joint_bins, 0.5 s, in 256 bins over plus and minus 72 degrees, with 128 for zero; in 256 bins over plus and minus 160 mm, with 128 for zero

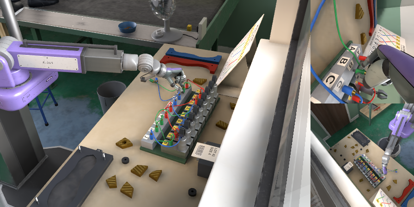R joints -21 85 138 23 -35 -91, 767 307 72, 70 -14 -70, 13 99 -7, 0, tips 16 38 121, 17 61 122, 7 33 70, -8 29 64, -18 31 57. Torso joints 590. Base. Camera 1186 -884 962, -34 72 -61, 92 40 -4

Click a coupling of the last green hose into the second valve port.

128 128 127 128 128 127 0 128 129 127 129 125 127 128 128 128 128 128 128 128 128 128 128 128 128 128
